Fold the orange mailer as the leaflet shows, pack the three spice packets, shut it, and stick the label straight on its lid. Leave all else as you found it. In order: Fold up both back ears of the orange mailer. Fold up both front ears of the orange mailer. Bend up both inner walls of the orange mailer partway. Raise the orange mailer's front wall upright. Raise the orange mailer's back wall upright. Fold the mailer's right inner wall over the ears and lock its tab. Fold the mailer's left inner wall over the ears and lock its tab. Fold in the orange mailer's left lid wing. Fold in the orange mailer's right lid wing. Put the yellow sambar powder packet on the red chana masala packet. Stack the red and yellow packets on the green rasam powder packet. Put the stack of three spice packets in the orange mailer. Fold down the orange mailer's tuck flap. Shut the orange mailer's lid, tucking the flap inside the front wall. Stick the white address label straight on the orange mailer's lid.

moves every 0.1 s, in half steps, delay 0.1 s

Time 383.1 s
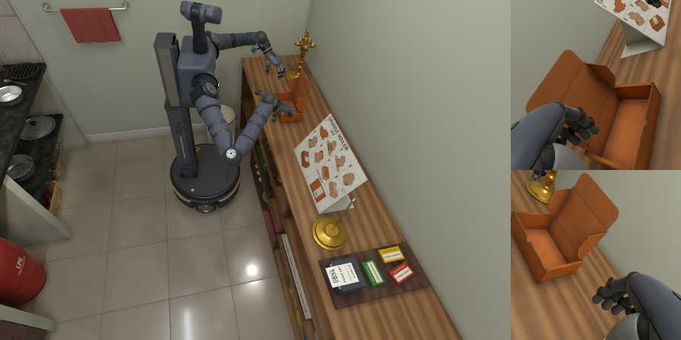C553 R549750522507599507575490566070t515504625i521589626m504590625r487590622l473592608e489734437 L544750617509599494418510557069t515495624i521411626m504410625r487410622l473409608e477740690

B494500478
B491500470
B489500462
R497500499 B487501454
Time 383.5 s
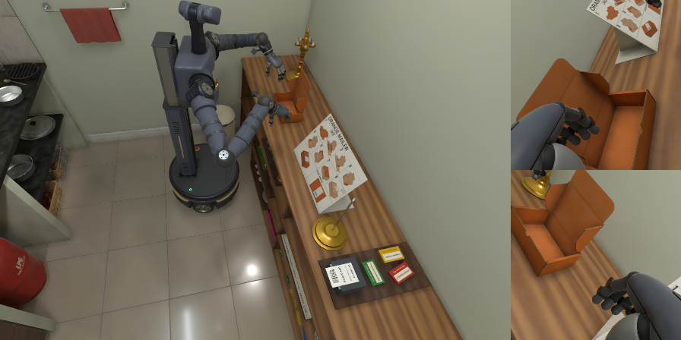C553 R543750514508599507579490561070t515504625i521589626m504590625r487590622l473592608e475734433 L544751609508599494423510563069t515495624i521411626m504410625r487410622l473409608e484740686

R497500499 B485501446
L499500498 B483501441
R499500498 B481501436
R497500499 L499498498 B480501431
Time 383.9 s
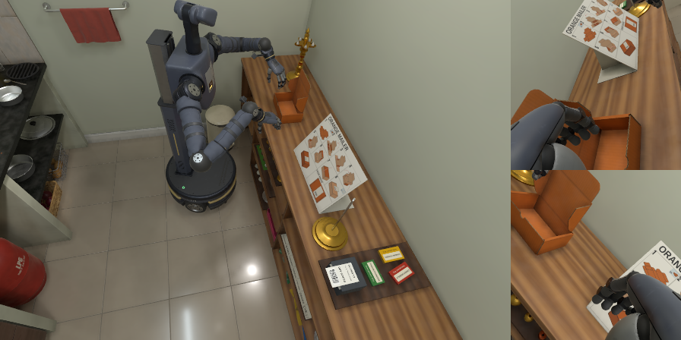C553 R527751496509599505588490547070t515504625i521589626m504590625r487590622l473592608e444733428 L544751590507599492434510574069t515495624i521411626m504410625r487410622l473409608e497741675

R497500499499502498500 B479502426
B478502422
R499498498500500500500 B477502420
R498498501 B476502419
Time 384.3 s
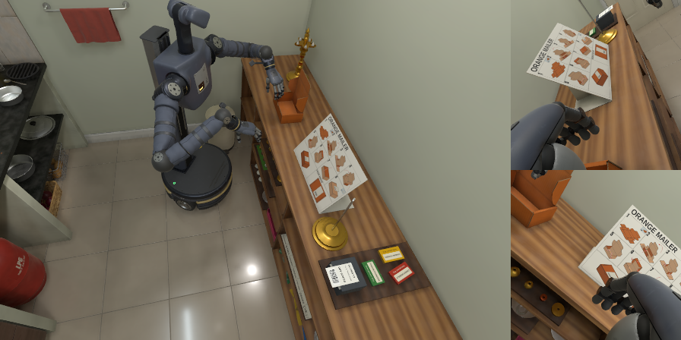C553 R499751476510599503596489525070t515504625i521589626m504590625r487590622l473592608e402733429 L538750564505599491453510587069t515495624i521411626m504410625r487410622l473409608e512741658

B476502418
B476502418
L500500500 B477502419
B477502420
